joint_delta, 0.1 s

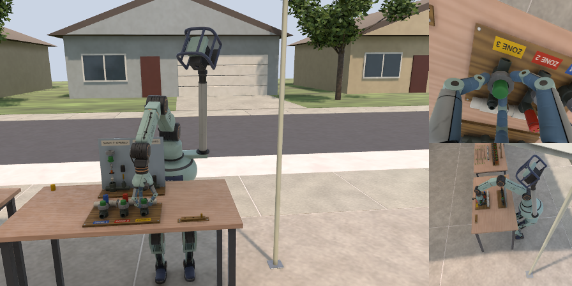R joints 10 40 74 2 55 90, 571 -108 65, -1 0 -100, -20 -98 0, 42, tips 0 -29 146, 27 12 146, -22 18 146. Torso joints 160. Base. Camera 2027 84 685, -97 9 -23, 10 100 -1

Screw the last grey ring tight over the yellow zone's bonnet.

R500501499501501672485t500514495i479495492m513483492 B500500500
